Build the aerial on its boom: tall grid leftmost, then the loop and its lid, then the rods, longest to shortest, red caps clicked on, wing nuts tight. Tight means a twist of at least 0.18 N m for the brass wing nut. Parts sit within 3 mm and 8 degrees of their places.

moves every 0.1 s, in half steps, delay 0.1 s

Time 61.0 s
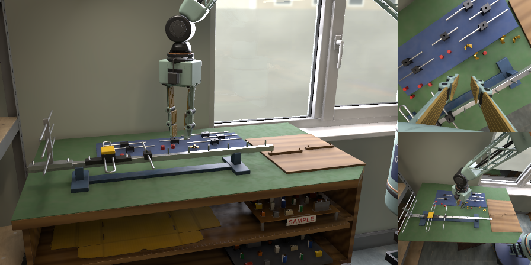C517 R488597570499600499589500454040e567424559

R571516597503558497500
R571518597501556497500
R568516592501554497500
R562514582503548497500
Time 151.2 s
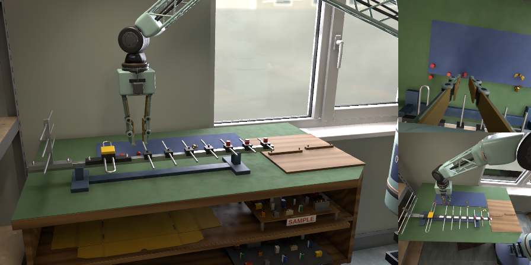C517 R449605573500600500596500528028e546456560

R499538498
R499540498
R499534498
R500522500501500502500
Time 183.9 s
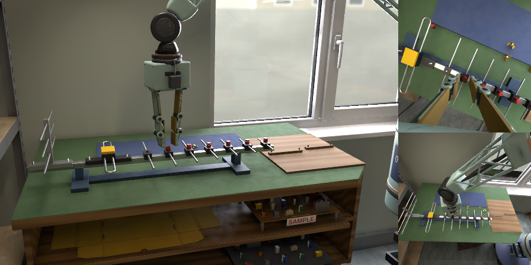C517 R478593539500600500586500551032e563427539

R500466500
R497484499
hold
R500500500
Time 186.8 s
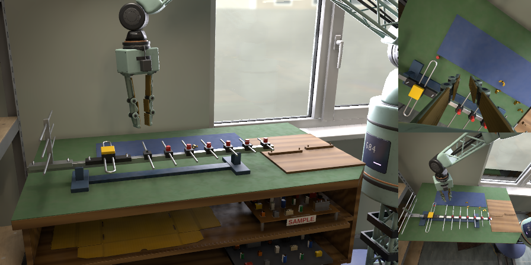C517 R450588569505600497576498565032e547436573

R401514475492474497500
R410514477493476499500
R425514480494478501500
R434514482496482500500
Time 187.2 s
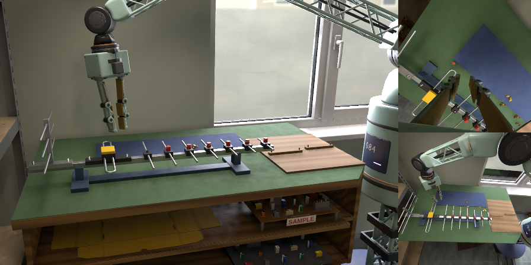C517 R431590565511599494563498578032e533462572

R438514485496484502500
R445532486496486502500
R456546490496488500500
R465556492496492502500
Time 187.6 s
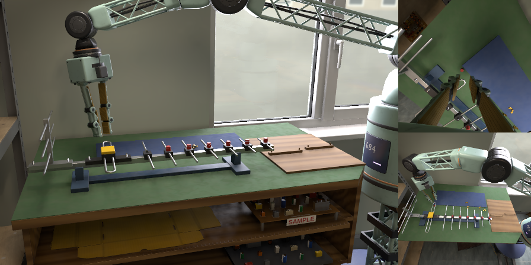C517 R419594562514599493553499585032e524486571

R480558494
R494548496
R497536499
R498522501
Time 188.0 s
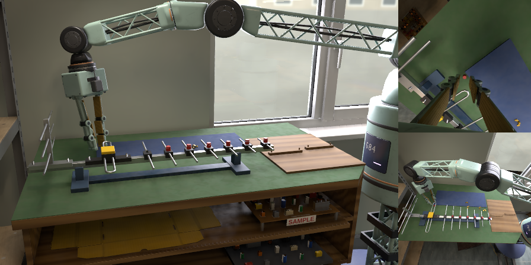C517 R416606561514599492551500586032e521503570

R498508501
R499506498500500500500
hold
hold
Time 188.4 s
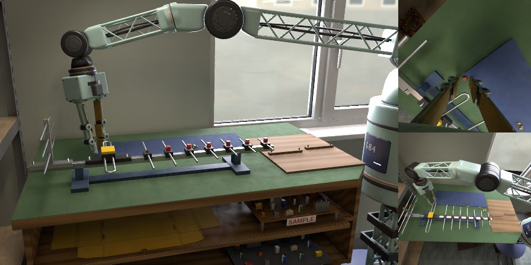C517 R416607561514599492551500586032e521504570

hold
R500510500
R502522499
R504534498
R505538497
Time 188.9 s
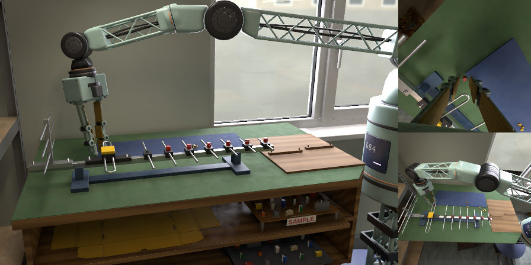C517 R416610561514599492551500586032e520505570

R503530497
R504520498
R502508499
hold
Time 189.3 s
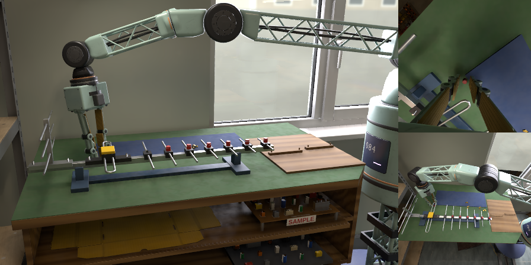C517 R417616560514599492551500586032e520507570

hold
R496492502
R496480502
R495468503
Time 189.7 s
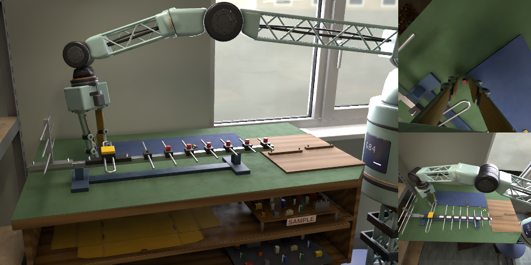C517 R417616560514599492551500586032e520506570

R495466503
R496478502
R498488501
R500494500
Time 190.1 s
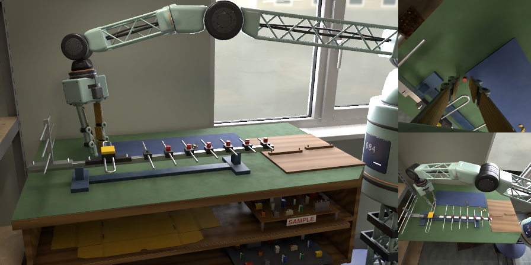C517 R416609561513599492551500586032e520505570

R500496500
R500496500
R500496500
hold
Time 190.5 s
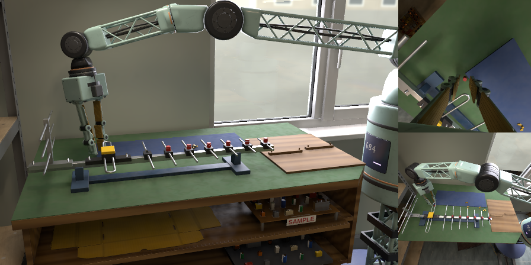C517 R415608561513599492551500586032e520505570

R500496500
hold
hold
hold
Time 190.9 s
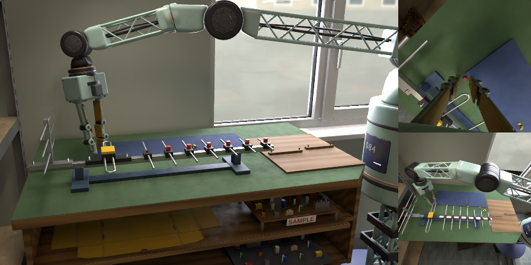C517 R415608561513599492551500586032e520505570

R502510499
R504522498
R505534497
R505538497
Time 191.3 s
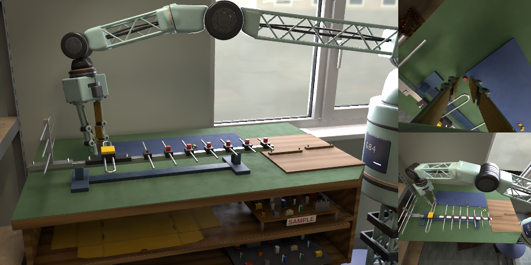C517 R416610560514599492551500586032e520505570

R504530498
R502520499
hold
hold
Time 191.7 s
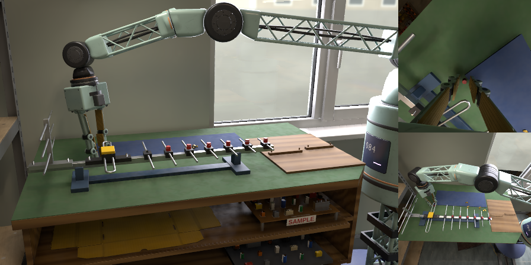C517 R417616560514599492551500586032e520507570

R498492501
R496480502
R496468502
R496468502
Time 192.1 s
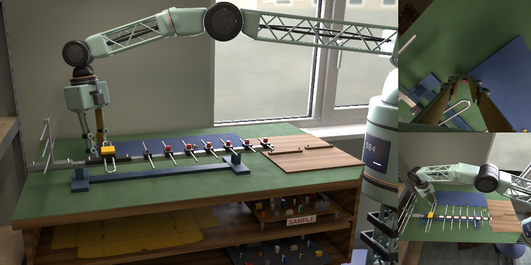C517 R416614560514599492551500586032e520506570

R496478502
R499486503
hold
R500494500
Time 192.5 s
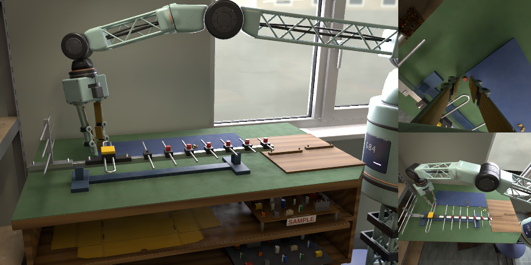C517 R416609561513599492551500586032e521504570

R497496499
R498496501
R500496500
hold
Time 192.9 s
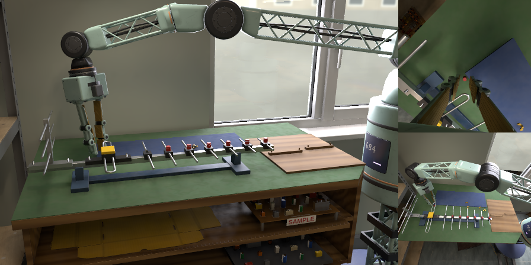C517 R415608561513599492551500586032e521505570

R500498500
hold
hold
hold
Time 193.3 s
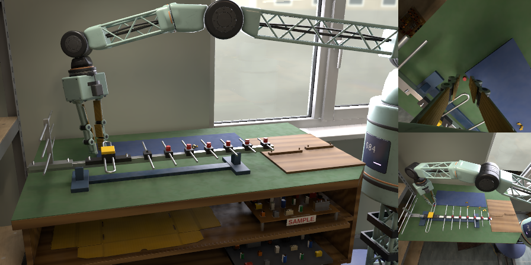C517 R415608561513599492551500586032e521505570

R502502499502496504495
R502504499503492507500
R503506497506484513500
R504512498508480516500
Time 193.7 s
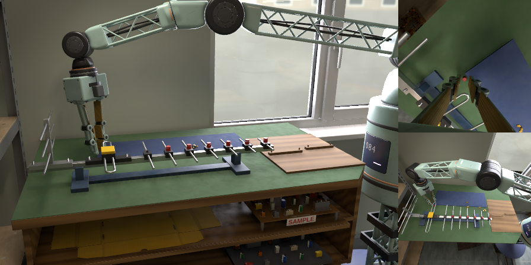C517 R416608561512599493549500587027e521500570

R505512497508480518500
R504512500508484516500
R502522499
R501530497
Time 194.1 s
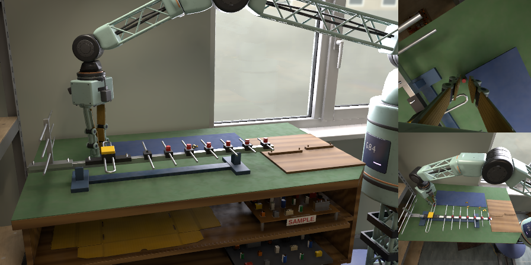C517 R417611560502600498537501593027e525483567

R499526498
R499516498
R500504500
hold
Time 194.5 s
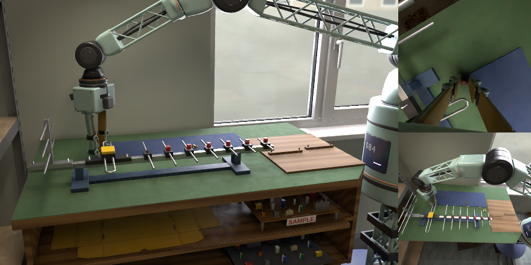C517 R417616560500600500536500593027e525485566

hold
R500502500
hold
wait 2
R500488500
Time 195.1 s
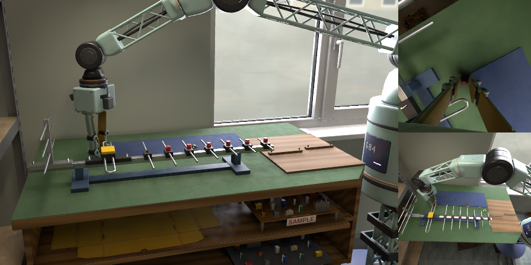C517 R417616560500600500536500593027e525485566

R500474500
R500458500
R500454500
R500466500
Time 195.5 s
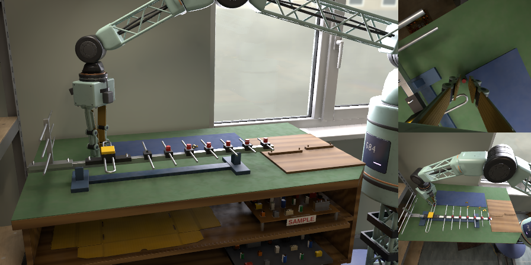C517 R417610560500600500536501593027e526482566

R500480500
R500492500
R500492500
R500494500
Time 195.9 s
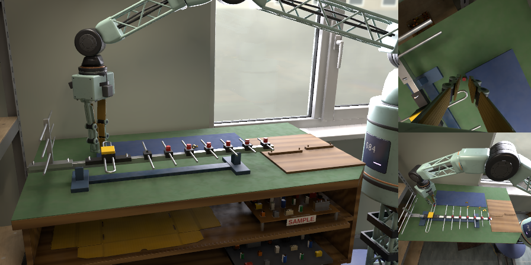C517 R417606560500600500536500593027e527479566

R500496500
R500496500
hold
R500498500
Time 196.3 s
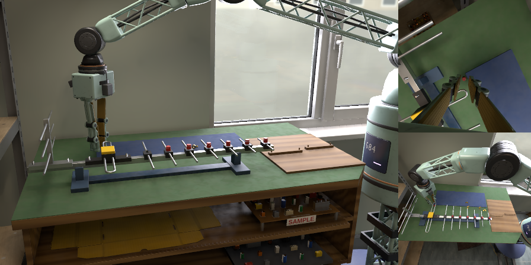C517 R417605560500600500536500593027e527478566

hold
hold
hold
R500488500500500500540
R500472500500500500540
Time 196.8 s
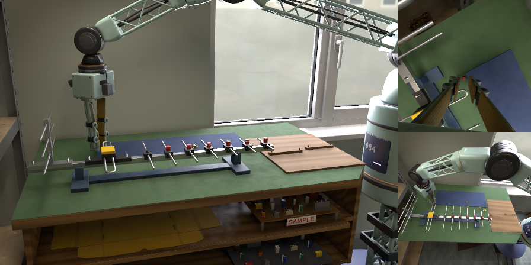C517 R417605560500600500536500593027e527478566

R500444500500500500540
R500428500500500500540
R500424500502500499540
R500434500502500499540
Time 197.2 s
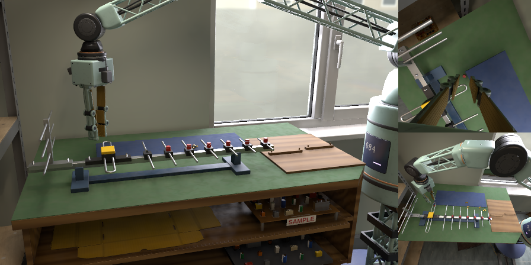C517 R417593560499600500536501593041e529472566

R499456498499500498540
R500470500499500498540
R500486500499500498533
R500494500
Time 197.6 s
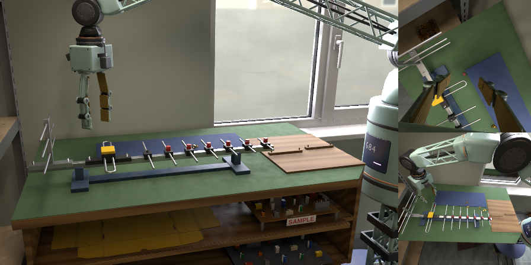C517 R417584560500600500536500593099e531468566

R500496500
R500496500
hold
R500498500
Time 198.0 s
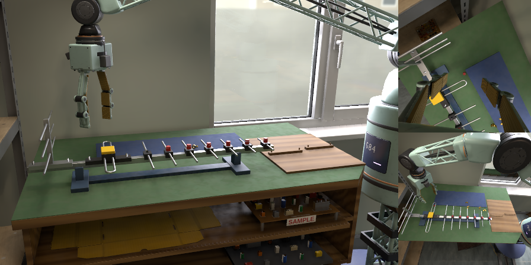C517 R417583560500600500536500593110e531468566

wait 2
R500510500500498500460
R500526500500496500460
R502552499500492500460
R501570497501490502460
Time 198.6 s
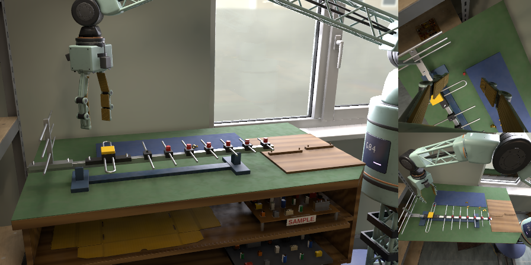C517 R417585560500600500534500594097e530469566

R503582497501490502460
R503582497500492500464
R502576499
R500568500
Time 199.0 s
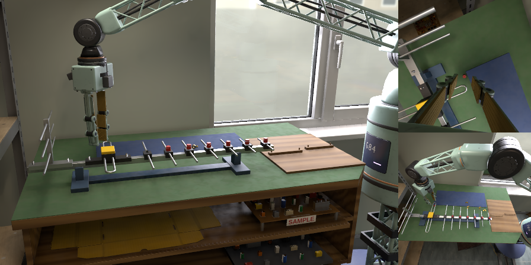C517 R417601559501600500528500596040e528476566

R500558500501500502500
R500546500
R500532500
R498520501
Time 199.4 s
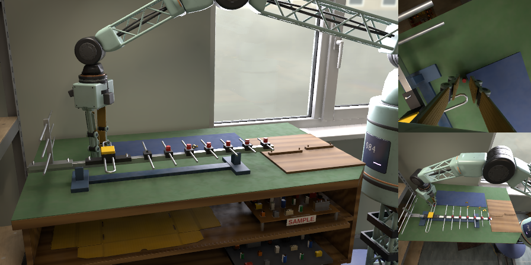C517 R417614559501600500527500596033e525483565

R500508500
hold
hold
hold
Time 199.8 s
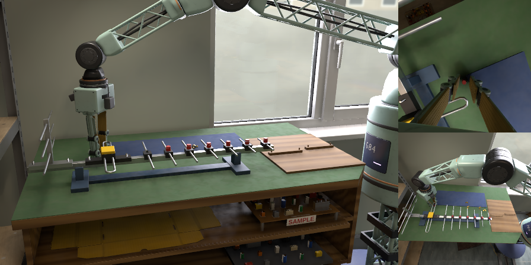C517 R417616559500600500527500596033e525484565

R500500500500500500468
hold
hold
hold
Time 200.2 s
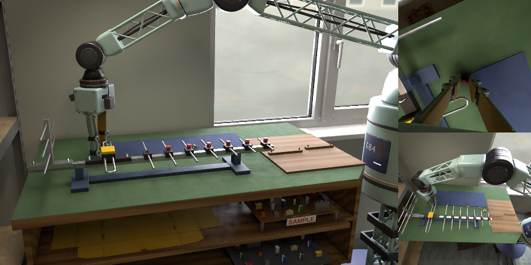C517 R417616559500600500527500596021e525484565

hold
hold
R498494501
R499482503
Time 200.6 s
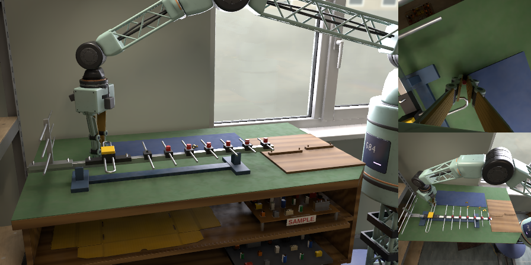C517 R417616559500600500527500596013e525484565

R497470517
R491466537
R488458541
R492442526
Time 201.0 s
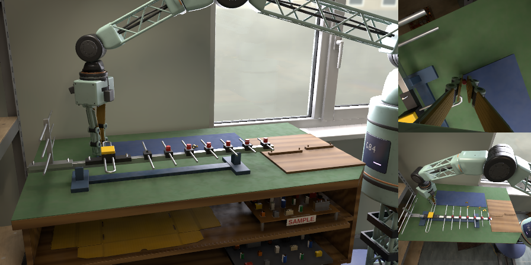C517 R416611563500600501527500596013e526482567

R504420505
R520412486
R544426466
R574454446
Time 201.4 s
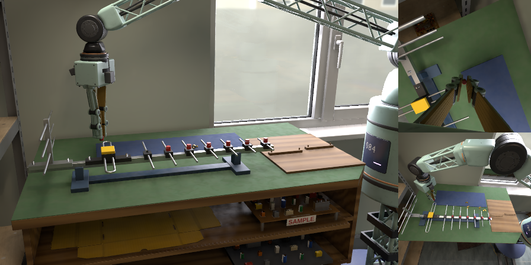C517 R417596565499600500527501596013e529472569

R595478430501498497500
R605488421
R600488425500498496500
R592492431
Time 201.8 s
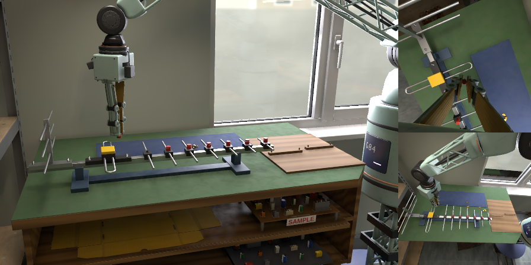C517 R435590552498600501526500596013e540449561

R579494442
R563496451
R546496466
R528498479498498496500
